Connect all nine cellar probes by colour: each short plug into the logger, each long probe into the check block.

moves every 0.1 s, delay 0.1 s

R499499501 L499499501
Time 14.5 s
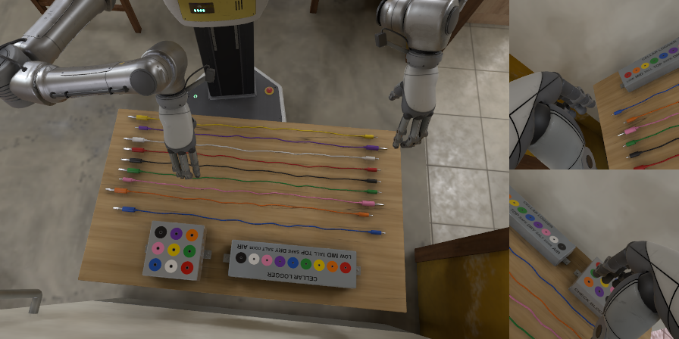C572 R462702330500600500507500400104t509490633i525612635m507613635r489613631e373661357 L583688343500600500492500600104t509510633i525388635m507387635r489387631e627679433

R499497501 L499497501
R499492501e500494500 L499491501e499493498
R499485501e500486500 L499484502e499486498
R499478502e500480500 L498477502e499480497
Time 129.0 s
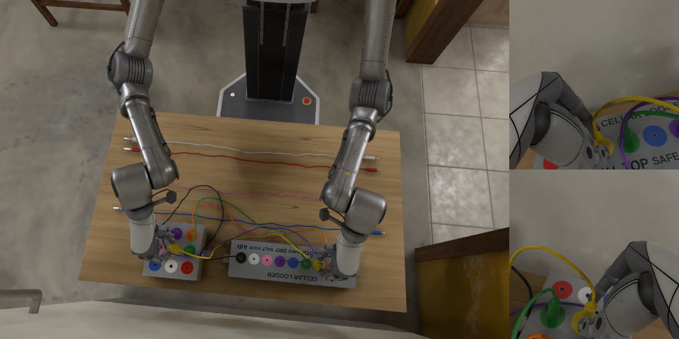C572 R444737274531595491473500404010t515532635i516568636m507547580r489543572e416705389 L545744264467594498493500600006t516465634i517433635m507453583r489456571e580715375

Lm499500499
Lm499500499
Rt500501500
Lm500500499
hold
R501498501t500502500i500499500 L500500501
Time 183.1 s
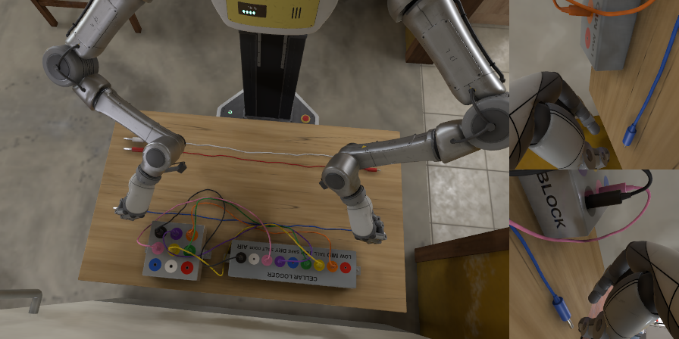C572 R408748305432573505493500400010t515532634i517569635m507547580r489543571e382696389 L587749287575565492511500599009t516468634i516431635m507453580r489457571e619658329

hold
R500509501500501500500 L500510501499500495500
R500519500 L500520501499499491500
R501522500500501500500 L499524501499499492500
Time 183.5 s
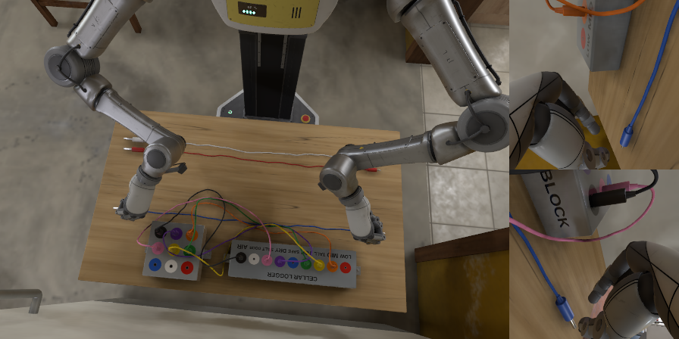C572 R408751305432573506492500400010t515532634i517569635m507547580r489543571e382697389 L587751287578562491511500599009t516468634i516431635m507453580r489457571e618659328

R501519500e507506498 L499520501499500496500
R501514502e504504498 L500514501
R500509502 L501509502
L501504502
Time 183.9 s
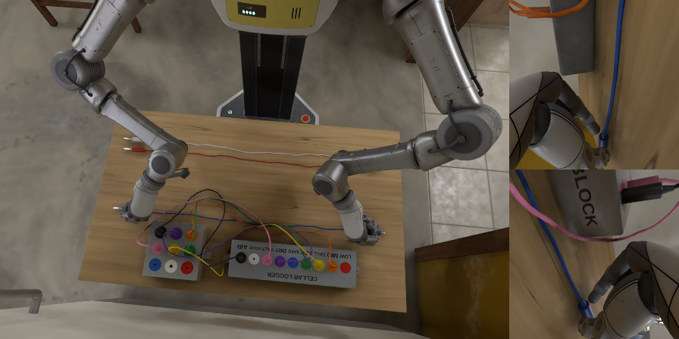C572 R408759305432573506491500400010t515532634i517569635m507547580r489543571e385700389 L587759287582557491510500599009t516468634i516431635m507453580r489457571e612668327

L500501501
Ri500501500
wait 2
Lt500499501
Rt500501500i500500501
Rt500504500i500496500
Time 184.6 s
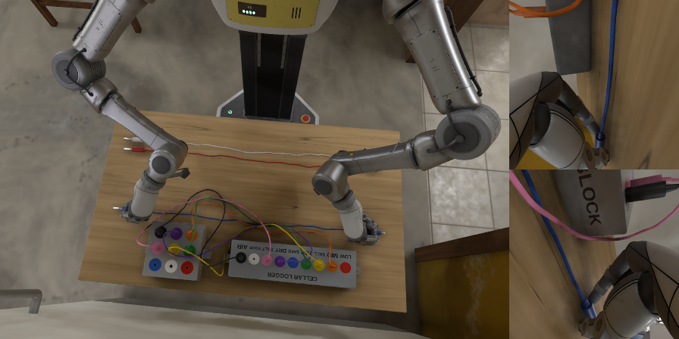C572 R408759305432573506491499400010t515532634i517569635m507547580r489543571e385700389 L587760287582557491511501599009t516468634i516432635m507453580r489457571e612669327

Ri500496500 Lt500499500
Rt501504501i501494500
Rt501504500i501494500 L501500501500500500500
Rt501505500i501493500 Lt500499499
